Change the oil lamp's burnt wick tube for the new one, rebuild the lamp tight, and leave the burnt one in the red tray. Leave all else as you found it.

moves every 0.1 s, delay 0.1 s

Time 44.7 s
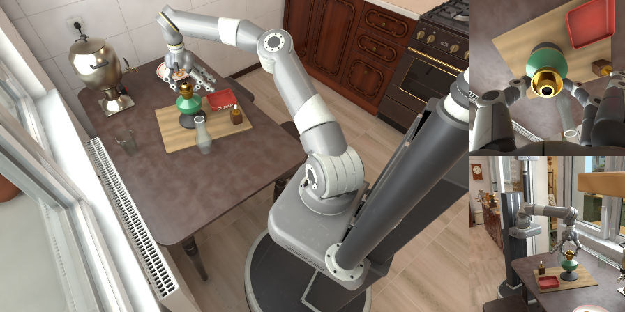C551 R442682485500600500600500494056t500459676i530621661m500538678r470621660e528616436

R500500500500486500500t500515497i500502498m500477494r500502498
R500499500500467500500t500526493i500499501m500461486r500499500
R500499500500456500500t500532490i500494504m500454481r500495504
R500499500500453500500i500493505r500495504e500501500
R500499500500453500500t500532489i500493505m500453480r500496503
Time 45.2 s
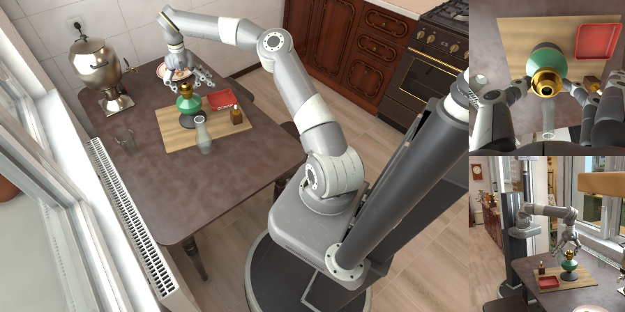C551 R442682485500600500589500545051t500462675i530615665m500536677r470613667e528616436

R500499500500453500500i500492505r500497502
R500499500500453500500i500492505r500497502e499500500
R500498500500453500500i500493504
R500498500500453500500i500493504r500498501
R500498500500453500500e499500500
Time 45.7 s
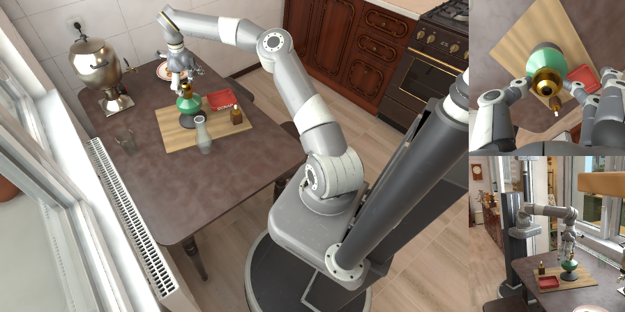C551 R442682485500600500518500598051t500462675i530604672m500536677r470608670e528615435

R500498500500453500500i500495502r500498501
R500498500500453500500r500496502
R500498500500452499500i500497501r500496502e498501499
R500498500500452499500i500496502r500496502
R500498500500453500500r500496502
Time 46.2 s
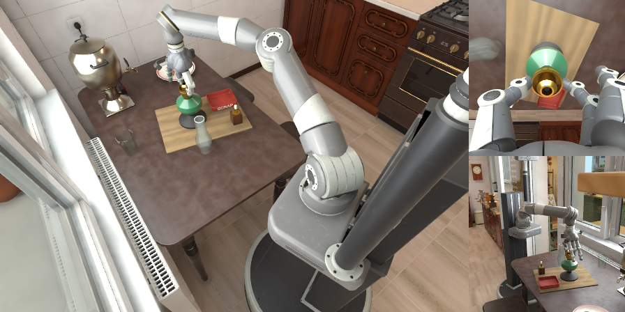C551 R442681485500600500432500574051t500462675i530597675m500536677r470603673e527615435

R500498500500454500500
R500498500500453500500r500496502e499500500
R500498500500453500500
R500498500500453500500
R500498499500453499500r500498501e499500499
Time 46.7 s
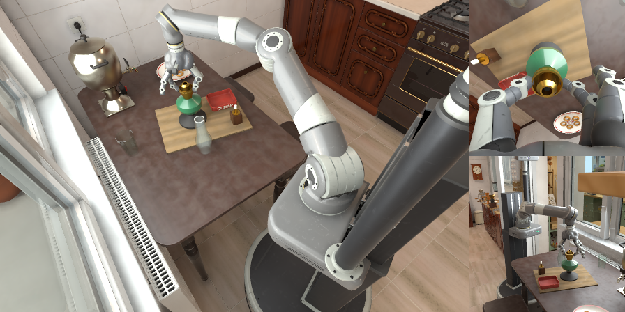C551 R442681485500600500400500491051t500462675i530594677m500536677r470598675e527614435

R500497499500453499500
R500497500500453500500
R500497499500453500500e500500500
R500497499501453500500
R500497500500453500500
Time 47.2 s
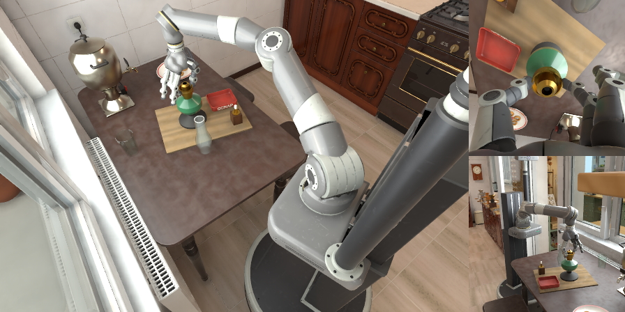C551 R442681485500600500447500415051t500462675i530594677m500536677r470597676e528614435

R500497500500453499500e498501498
R500500500501459499500
R500501500500477500500
hold
hold
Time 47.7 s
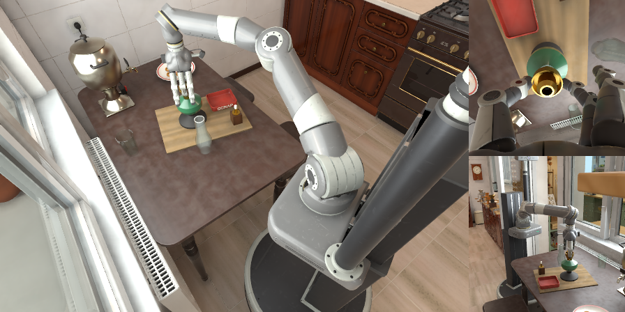C551 R442680485500600500511500401051t500462675i530594677m500536677r470597676e527614435

hold
hold
R501493500
R500486500
R500474499
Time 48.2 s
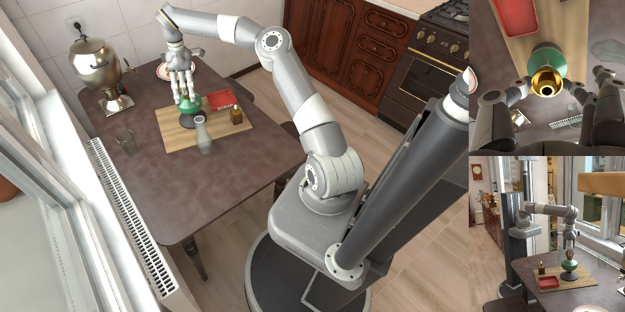C551 R442678485500600500510500401051t500462675i530594677m500536677r470597676e527613434

R499466497500502500500
R496468486500511500500
R492478474500522500500e502487494
R489495468500528499500
R489511468500530499500
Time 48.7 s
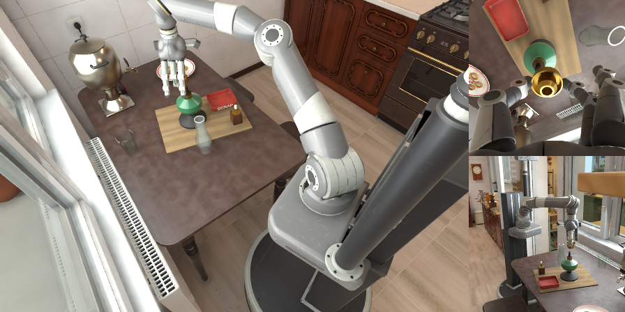C551 R439665476500600500481500402051t500462675i530594677m500536677r470597676e526606430

R489519468500530500500
R491528471500530501500e507506507
R491538473499529501500e505514510
R492546478499528501500e503518511
R494551481500526500500e501523512
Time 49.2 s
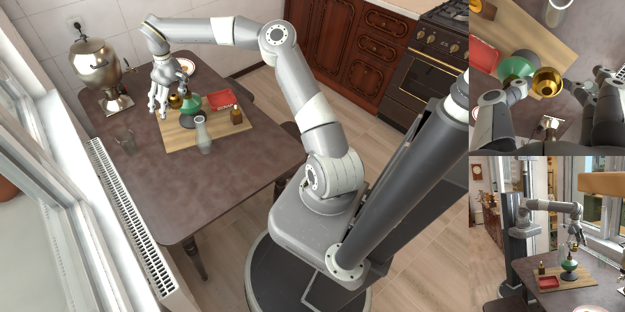C551 R434683460501600500431501428051t500462675i530594677m500536677r470597676e528610433

R495552484500524500500
R495551486499522501500
R496543488499519501500
R498535491500514501500e500520507
R499528495500508501500
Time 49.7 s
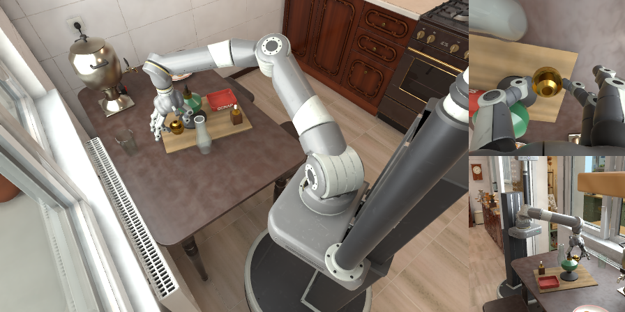C551 R431709453501600500408501460051t500462675i530594677m500536677r470597676e527622438

R500523498500504501500
R500517500
R500514500500500500500
R500509500
R500505500
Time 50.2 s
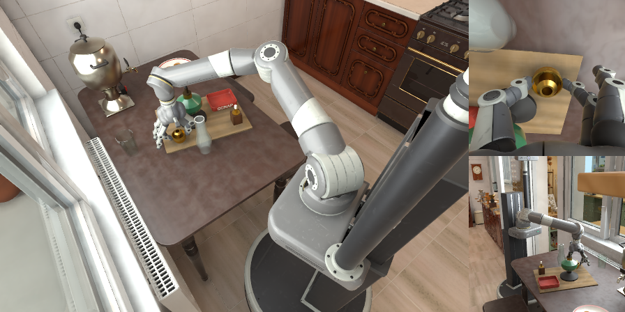C551 R431719452500600500407500463051t500462675i530594677m500536677r470597676e526627439

R501502500
hold
R500500500
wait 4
R500501500
hold
hold
Rt500519495m500470491
R500501500500499500500t500503499m500494499
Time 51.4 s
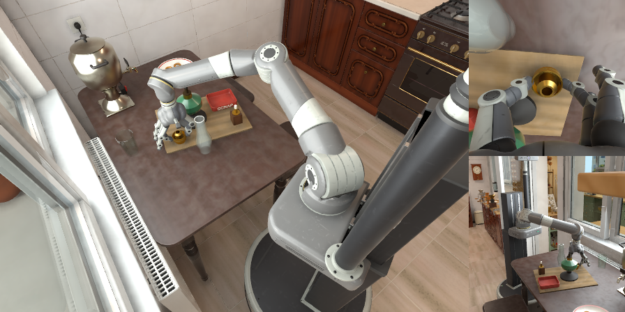C551 R431719452500600500407500463051t500462675i530594677m500536677r470597676e526627439

Rt500499500m500501500
R500501500500499500500t500498500m500502500
Rt500497500m500503500
R500500500500499500500t500494500i500506497m500505500r500505497
R500494500t500493500i500517491m500506500r500516491
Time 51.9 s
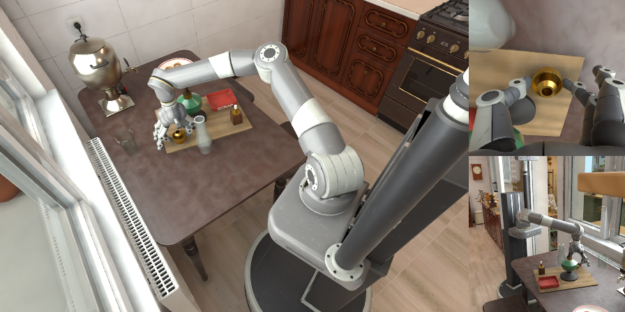C551 R431720452500600500408500461060t500458675i530595676m500541678r470598675e526628439

R500486500t500496500i500523486m500504500r500517490e500494499
R501473501t500498501r500516489e504488498
R502461503502499502500i500513490r500511491e509480497
R505452508505496506500i500509493r500510492e522473498
R510449513509493509500e535470499
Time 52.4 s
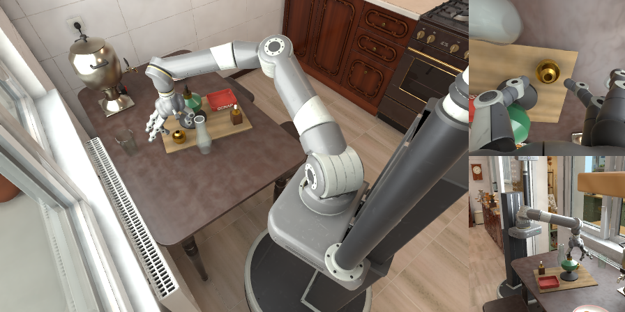C551 R432702454495600504409497458068t500453676i530622660m500544678r470621660e532619438

R514449519512491511500r500504497e543470498
R516452523514490512500i500501499e547474497
R517455528516491511500e547478495
R519459530517492510500e544482494
R518465529516492508500e539486493
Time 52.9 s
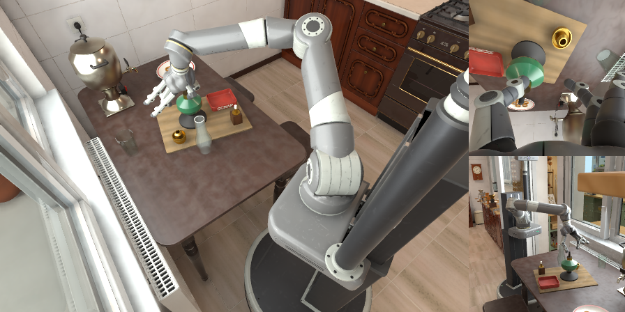C551 R440676469472592529419493442068t500453676i530623658m500544678r470624658e558605436

R516472526514494506500i500502498e531490493
R512480521511496504500e523493495
R509485515508497502500e516495496
R506491510505498501500
R502497505503499501500
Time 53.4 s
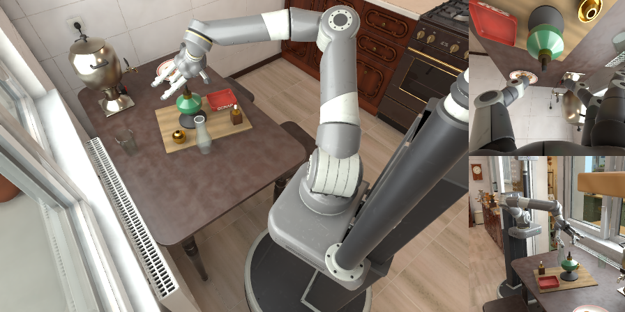C551 R447665479463583542425500434068t500453676i530623659m500544678r470624658e569601434

R500499502
hold
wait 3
R499504501t500509500i500502498m500492501
R498509502t500512500m500488501
R497517504t500512499m500488500
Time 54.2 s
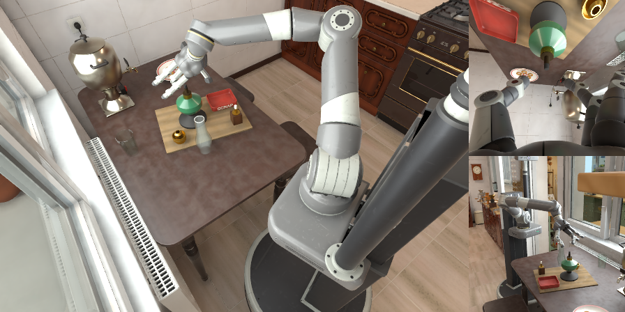C551 R446666480462582543425500434061t500457676i530622659m500541678r470624658e569602434

R495523506t500513500m500488500
R494525507t500512500m500487500e493514509
R495525506t500512500m500488500e494515509
R496521505t500512500m500487500e495512506
R497515503t500506500m500496500e496508504
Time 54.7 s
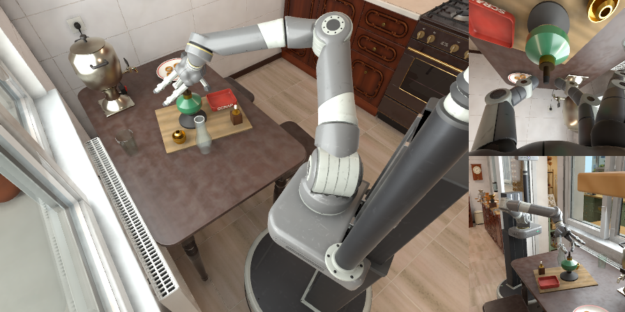C551 R444679483463582543425500434024t500475676i530622659m500521678r470624658e566609438

R498508501t500505499i500502498m500493498r500500499
R499504501t500503500i500503497m500496500r500501499
Rt500505500i500503497m500496500
R500500500500499500500t500504499i500503498m500495498r500503497
R501500500t500508496i500499501m500487494r500499501
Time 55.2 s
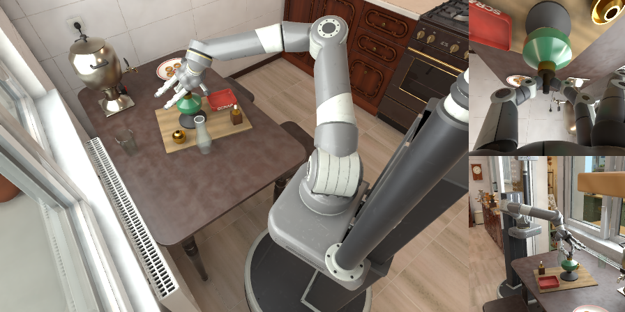C551 R443682484462582543425500434012t500481676i530621660m500516679r470622659e565610439

R500499500500499500500t500512494i500494505m500480490r500494505
R500493500i500492506m500481491r500492506
R500486500t500512495i500491507m500480491r500491507
R500474500i500492506r500492506
R501464501499501501500i500492505r500493505e503488493
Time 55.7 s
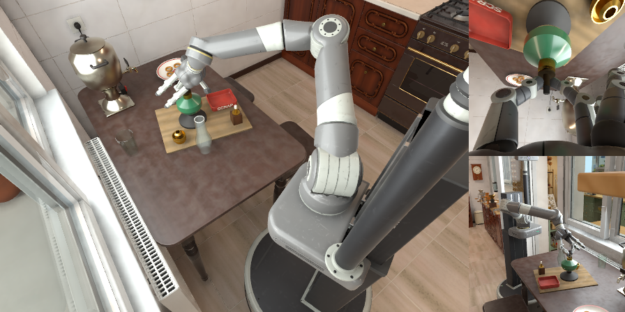C551 R443678484462582543426500433009t500482675i530614666m500515677r470613667e566607437

R509465507495507506500i500494504r500497502e513496497
R518474514489514512500e524507501
R527491522482521518500i500495503r500499500
R532507527478526522500
R534515529475528522500i500497502r500497502e539540508
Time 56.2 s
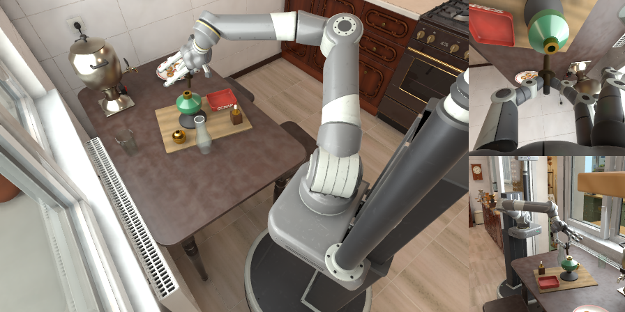C551 R452665491454581536414471457009t500482675i530605672m500515677r470607671e580613438

R533518527473527520500i500498501r500494503e533543507
R530522525471527517500e526542505
R528526523470527516500e519539504
R526531521469527513500i500499500r500496502e514538503
R524535520468526511500i500498501r500495502
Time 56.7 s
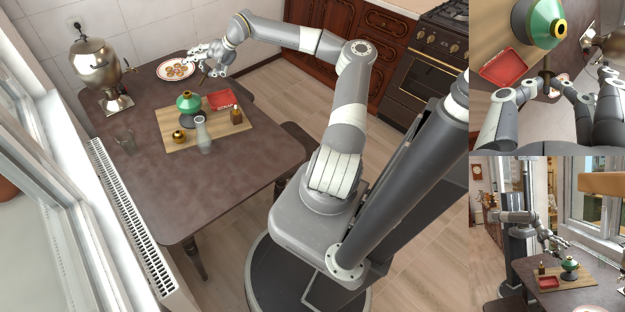C551 R469678505442579520427438530009t500482675i530601674m500515677r470601674e594636441

R522538519467526508500
R520539517468525506500i500497501r500497501
R517537515471523503500e494524503
R515533513474520501500e489520505
R511526509479516500500t500512496i500497501r500499500
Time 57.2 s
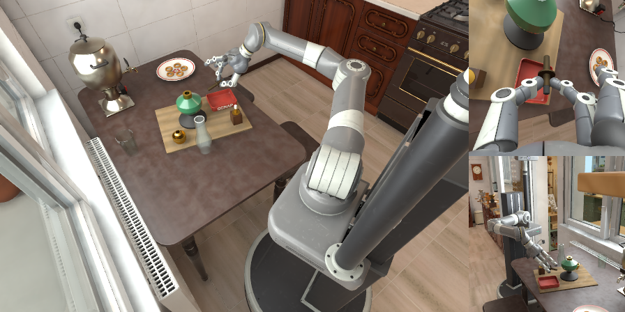C551 R480698514438578501463469588009t500482675i530597675m500515677r470595676e591650443

R507519506485512499500
R505511504492507499500
R502505502497503499500
hold
R500500500500500500500
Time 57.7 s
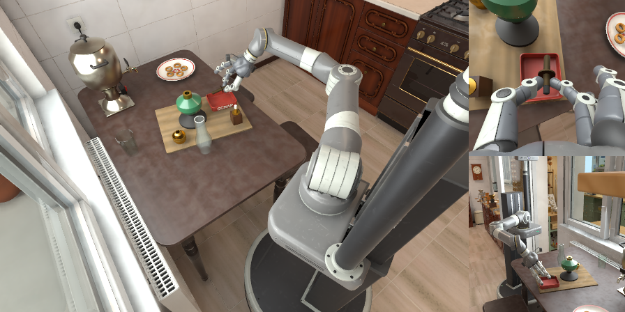C551 R483706517438578495478489597009t500482675i530595676m500515677r470594676e588652444

hold
hold
R500504500
R500511500
R499519499
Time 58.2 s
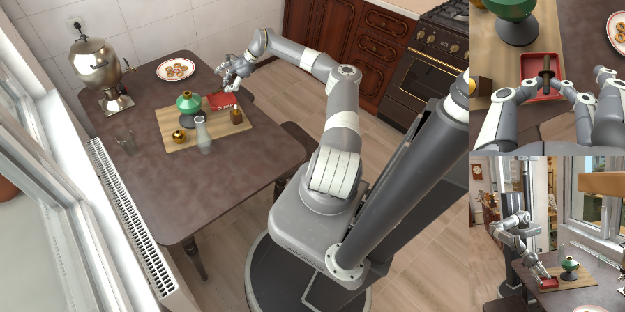C551 R483707517438578495478489597009t500482675i530595676m500515677r470594676e588654444

R499523499
R500520500e500514499
R500515500
R500509500
R500504500
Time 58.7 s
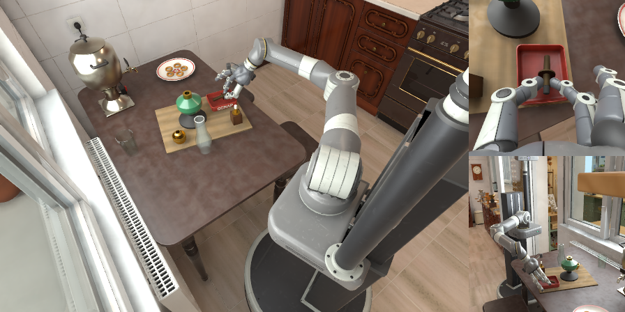C551 R483717517438578495478489597009t500482675i530595676m500515677r470594676e588659444

hold
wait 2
R500500500t500506498m500490496
R500500500500499500500t500501500m500499500
Rt500499500m500501500
R500500500500499500500t500497500m500502500
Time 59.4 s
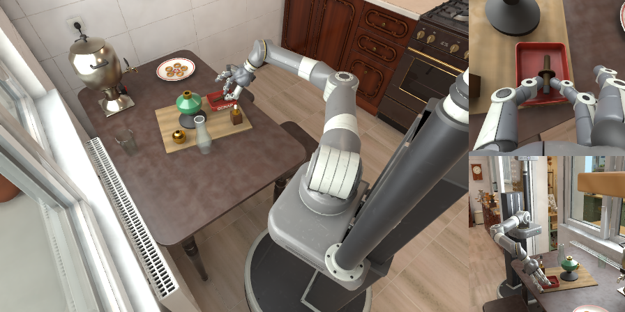C551 R483718517438578495477489597012t500481676i530595676m500516678r470594676e588659444

Rt500496499m500503499
R500499500500499500500t500492500i500508496m500508500r500509496
R500494500t500489500i500517491m500512500r500516492
R500487499i500517490r500517491
R500475498500501500500i500516489r500516489
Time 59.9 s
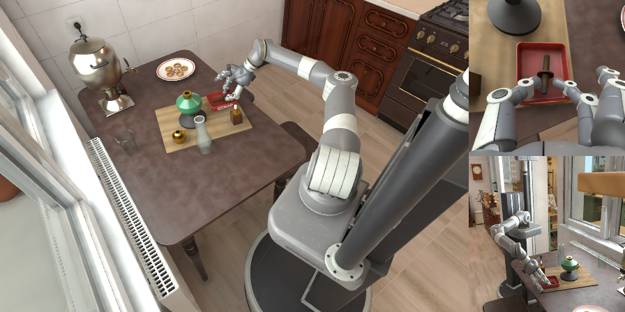C551 R483716517438578494476489596031t500472676i530607670m500526678r470606671e587658444

R501467497500504499500t500497500i500514490r500514489
R503469491499511499500i500510492r500511491e521485493
R505476484498518500500i500506495e531490489
R506483482498521500500e533488486
R506488480498522499500i500505496r500502499e528486487
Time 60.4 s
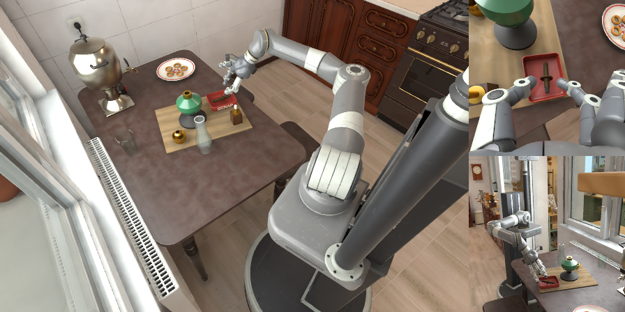C551 R484702512439579506497490599039t500468676i530621660m500530678r470623658e600649440

R505492478497522499500
R506492478497522500500i500502498
R507493476497523499500
R508492475496522499500e512476489
R508492473496522499500e508476490
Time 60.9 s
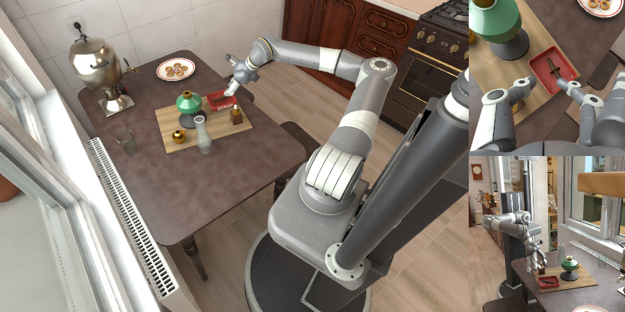C551 R488697500448581527539495592039t500468676i530625657m500530678r470625657e611637432

R508492472496522498500e505474491
R508492470496522498500e501473492
R508492470496522498500e497474494
R509492470496522498500
R509492471496521498500
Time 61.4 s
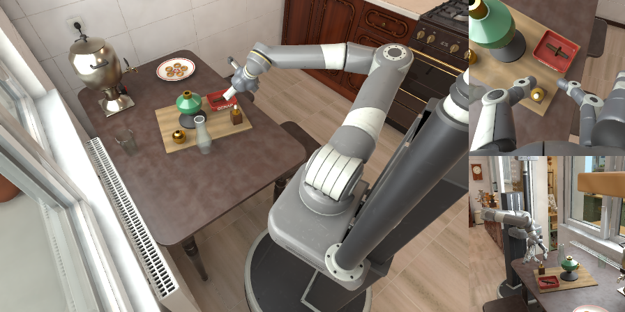C551 R494693484465584540574499567039t500468676i530625657m500530678r470625657e612623428

R507494475496518498500
R505496481496513499500
R502497489498508499500
R501498495499504499500
hold
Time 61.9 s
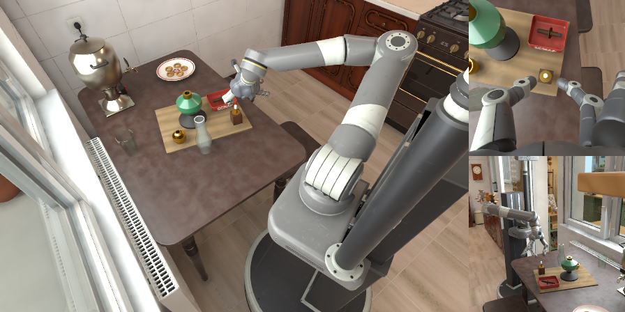C551 R497690474477587544589500546039t500468676i530625657m500530678r470625657e609615427

hold
hold
hold
hold
R499507501t500505500m500496500
R498514503
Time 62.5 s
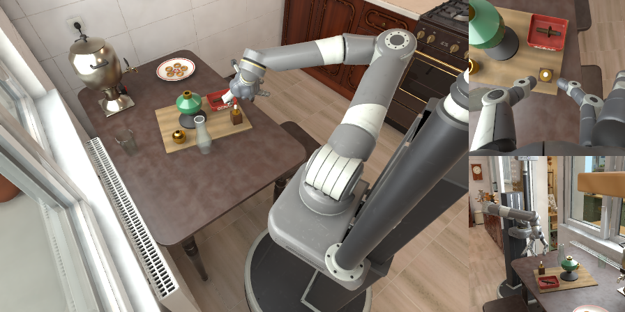C551 R497691474478587543589500546037t500469676i530625657m500529678r470625657e608616427

R496523506m500496500
R496530507t500505500m500496500e494518511
R495529507m500496500
R497524506500500500500t500504500m500496500
R498515503t500504500m500496500
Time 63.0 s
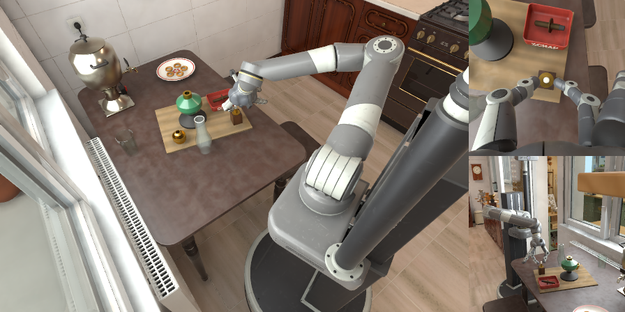C551 R495705478478588543589500546024t500475676i530625657m500522678r470625657e605624432

R499507501t500504500m500496500
Rt500504500m500496500
R500500500500499500500t500504500m500496500
R500500500t500504500m500496500
R500500500500499500500t500504500m500496500
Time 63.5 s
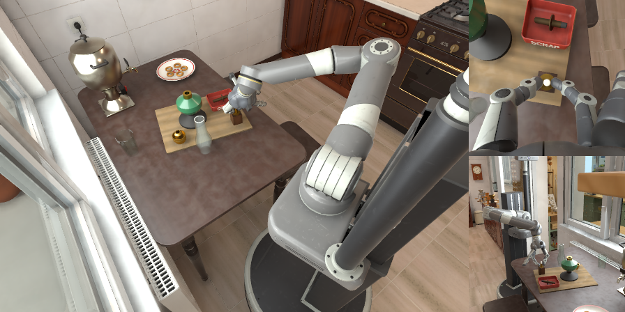C551 R494707478477587543589500546013t500481676i530625657m500517678r470625657e605625433

Rt500501499m500497499
R500499500t500506498i500495504m500490496r500497502
R500495500t500511495i500493506m500483492r500493506
R500488500t500512495i500493506m500481492r500493506
R500477500t500513495i500492506m500481492r500492506
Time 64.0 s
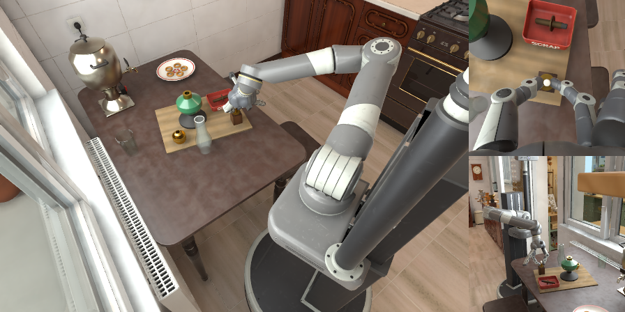C551 R494705478477587543588500547010t500482675i530619662m500515677r470619662e605623432

R500467500500499500500i500492506r500492506
R498460500i500492506r500492506e501484493
R494458501500499500500i500492505r500492505
R485457502499497500500i500492505r500492505
R476456503499496500500i500493504r500494504
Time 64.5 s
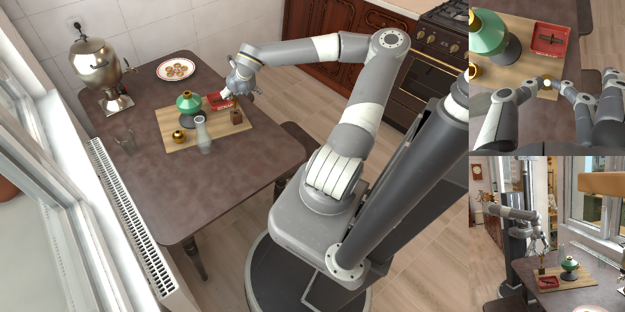C551 R491683478476588542587500549009t500483675i530606671m500515677r470606671e604613429

R469457504500495500500i500493504r500493504
R464461505500494500500r500496502e470487507
R457470506500494500500e464492511
R451480507501494500500i500497501r500498501e458495513
R449489507501494500500e456499514
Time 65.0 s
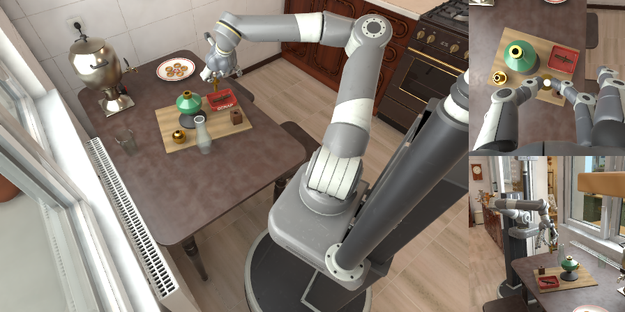C551 R469665481472588539581500559009t500483675i530599675m500515677r470601674e585606433

R450496506500495500500e456503513
R455500506501495501500i500497501r500498501e461506510
R462503505501496501500e468506507
R473503504501497501500e477505505
R481503503e484505504
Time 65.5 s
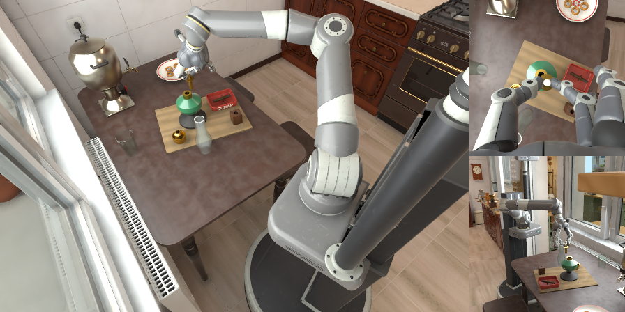C551 R446664484469588536576500565009t500483675i530595676m500515677r470598675e565608438

R489503502
R495502501
R499500501500499500500
hold
hold
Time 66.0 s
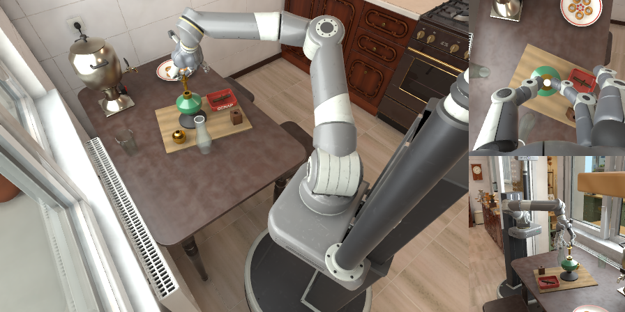C551 R443665485468588536575500566009t500483675i530595676m500515677r470598675e562609439

hold
hold
R499504499501501500500
R499509499502501500500
R499511499502500500500
R500511500
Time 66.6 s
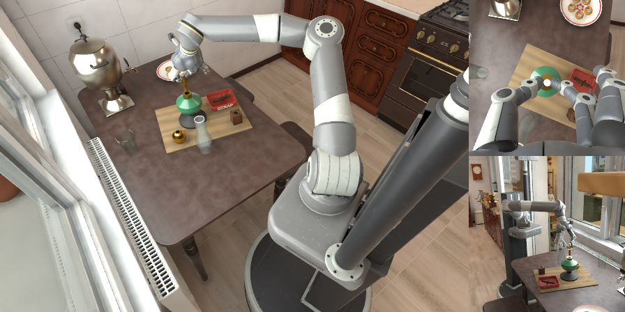C551 R443668484468587538575499566009t500483675i530595676m500515677r470598675e562610439

R500512500
R500514500500500499500
R500518500
R500522500e501513505
R500520500
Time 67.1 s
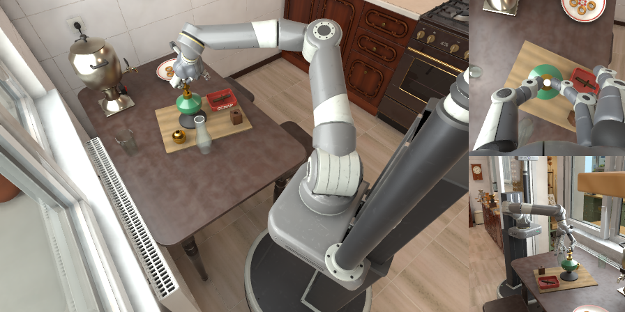C551 R443678484469587538575498566009t500483675i530595676m500515677r470598675e561614441

R500514500
R500508499
R500505499
hold
hold
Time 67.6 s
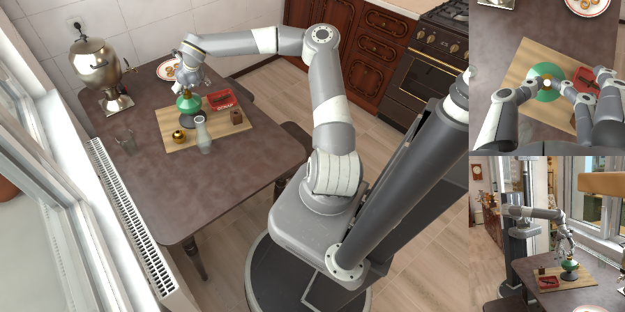C551 R443682484469587538575498566009t500483675i530595676m500515677r470598675e561616442

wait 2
Rt500506498m500490496
Rt500499500m500499500
R500500500500499500500t500499500m500501500
Rt500497500m500502500
R500500500500499500500t500497500m500503500
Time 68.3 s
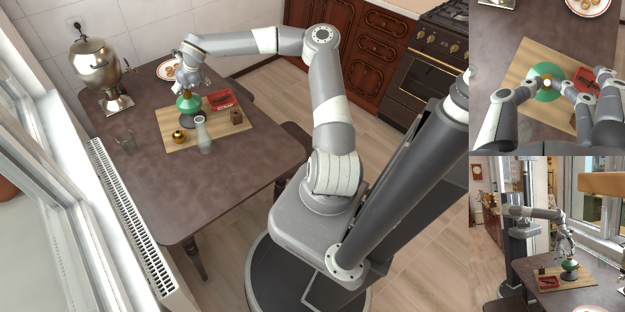C551 R443682484469587538575498566014t500481675i530595676m500517678r470598675e562617442

R500499500t500492500i500508496m500508500r500508496
R500493500t500484500i500517491m500516500r500515491
R500486500500499500500t500477500i500517490m500523500r500515490
R500475498501495498500t500473500i500516489m500526500r500513491
R499468496502489494500t500479500i500514490m500520500r500513490
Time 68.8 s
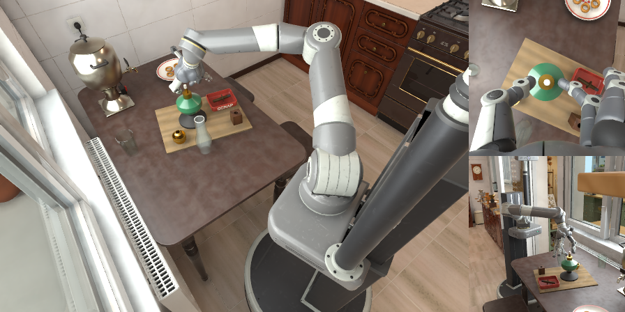C551 R443676484468587537572496569059t500458676i530613666m500541678r470614665e562613440

R496477491503478488500m500512500r500510492e488471486
R494492486505467484500t500493500i500506495e483470485
R493500485505463483500e484483490
R494504485504462483500r500501499e483496497
R494507486504461484500i500503497e484500499
